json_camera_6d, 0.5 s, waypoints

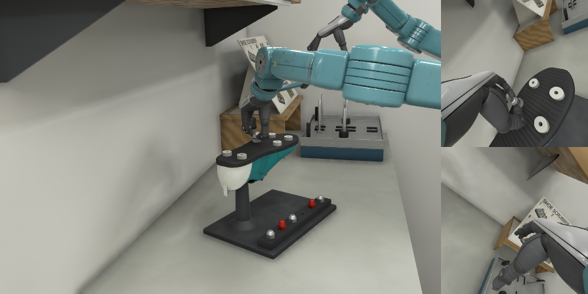R 340 -272 1296, 5 96 28, -88 -9 47, 96, tips 15 -12 123, 21 106 124, 4 106 125. L 88 -19 1033, 5 96 27, 49 22 -84, 10, tips 17 -29 107, 18 -64 108, 6 -43 66. Base. Camera 470, -5 -96 -28
{"right": {"position": [0.340, -0.272, 1.296], "rotation": [-0.477, 0.267, -0.837, -0.878, -0.092, 0.470], "gripper": 0.096, "thumb": [0.015, -0.012, 0.123], "index": [0.021, 0.106, 0.124], "middle": [0.004, 0.106, 0.125]}, "left": {"position": [0.088, -0.019, 1.033], "rotation": [0.870, -0.173, 0.461, 0.490, 0.215, -0.845], "gripper": 0.010, "thumb": [0.017, -0.029, 0.107], "index": [0.018, -0.064, 0.108], "middle": [0.006, -0.043, 0.066]}, "base": [0.000, 0.000, 0.000]}

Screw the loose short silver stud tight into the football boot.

{"right": {"position": [0.340, -0.272, 1.297], "rotation": [-0.477, 0.267, -0.838, -0.878, -0.092, 0.470], "gripper": 0.096, "thumb": [0.015, -0.012, 0.123], "index": [0.021, 0.106, 0.124], "middle": [0.004, 0.106, 0.125]}, "left": {"position": [0.090, -0.018, 1.032], "rotation": [0.034, -0.279, 0.960, 0.998, -0.042, -0.048], "gripper": 0.013, "thumb": [0.017, -0.028, 0.106], "index": [0.017, -0.066, 0.108], "middle": [0.006, -0.043, 0.074]}, "base": [0.000, 0.000, 0.000]}
